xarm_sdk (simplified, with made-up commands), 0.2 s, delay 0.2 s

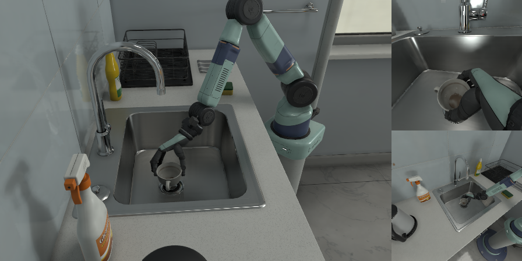R 565 -184 806, 49 42 -77, 65 -76 0, 76, tips 14 -1 124, 21 91 125, 4 90 125, -13 84 122, -27 85 109. Camera 1134 420 1566, -62 -53 -58, -65 76 0
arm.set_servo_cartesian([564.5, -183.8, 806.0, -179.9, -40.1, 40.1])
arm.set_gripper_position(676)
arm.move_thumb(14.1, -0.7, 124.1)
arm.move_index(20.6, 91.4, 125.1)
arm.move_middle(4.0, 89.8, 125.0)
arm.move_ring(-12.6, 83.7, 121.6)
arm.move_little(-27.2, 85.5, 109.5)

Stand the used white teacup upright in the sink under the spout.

arm.set_servo_cartesian([563.7, -184.5, 788.9, -179.9, -40.0, 40.1])
arm.set_gripper_position(542)
arm.move_thumb(16.0, 21.3, 125.1)
arm.move_index(21.1, 76.7, 125.1)
arm.move_middle(3.9, 81.3, 124.2)
arm.move_ring(-12.5, 81.3, 121.5)
